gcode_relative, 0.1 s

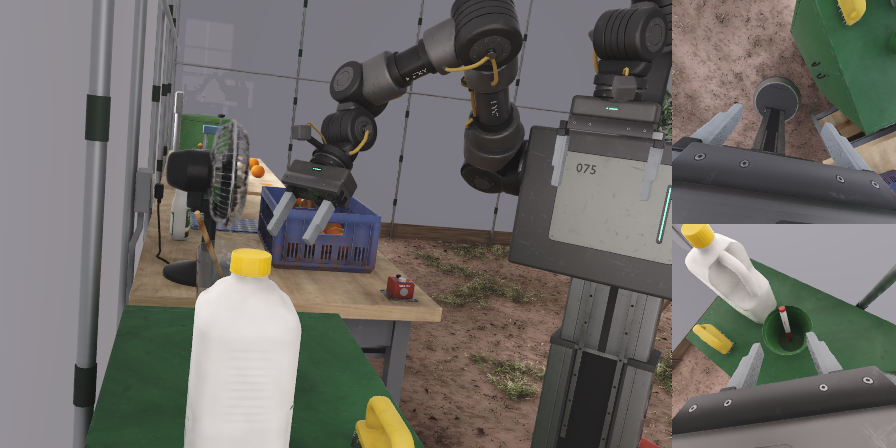R 547 -402 247, 64 -1 -77, -1 -100 0, 60. L 379 6 384, 0 0 -100, 0 -100 0, 110. Camera 1365 168 460, -84 -51 -19, -53 84 12

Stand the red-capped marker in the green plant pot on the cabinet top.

M2
